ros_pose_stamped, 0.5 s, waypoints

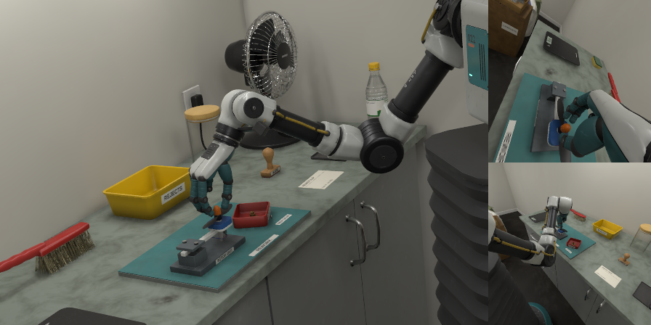R 550 -291 108, 0 -1 -100, 92 39 0, 24, tips 15 27 124, 24 67 125, 6 67 125, -10 41 66, -21 39 60. Base. Camera 709 1344 742, -13 -94 -31, -97 18 -14
pose: {position: {x: 0.5499, y: -0.2910, z: 0.1079}, orientation: {x: 0.552, y: 0.834, z: -0.004, w: 0.003}}
gripper: {position: 0.0245}
thumb: {thumb_x: 0.0150, thumb_y: 0.0273, thumb_z: 0.1241}
index: {index_x: 0.0236, index_y: 0.0669, index_z: 0.1253}
middle: {middle_x: 0.0063, middle_y: 0.0666, middle_z: 0.1252}
ring: {ring_x: -0.0096, ring_y: 0.0406, ring_z: 0.0664}
little: {little_x: -0.0210, little_y: 0.0389, little_z: 0.0596}
base: {forward: 0.0000, left: 0.0000, turn_left: 0.000}

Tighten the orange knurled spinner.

pose: {position: {x: 0.5510, y: -0.2915, z: 0.1078}, orientation: {x: 0.096, y: 0.995, z: 0.000, w: 0.000}}
gripper: {position: 0.0243}
thumb: {thumb_x: 0.0151, thumb_y: 0.0270, thumb_z: 0.1241}
index: {index_x: 0.0236, index_y: 0.0673, index_z: 0.1254}
middle: {middle_x: 0.0063, middle_y: 0.0667, middle_z: 0.1253}
ring: {ring_x: -0.0097, ring_y: 0.0406, ring_z: 0.0658}
little: {little_x: -0.0213, little_y: 0.0394, little_z: 0.0592}
base: {forward: -0.0001, left: 0.0000, turn_left: 0.000}
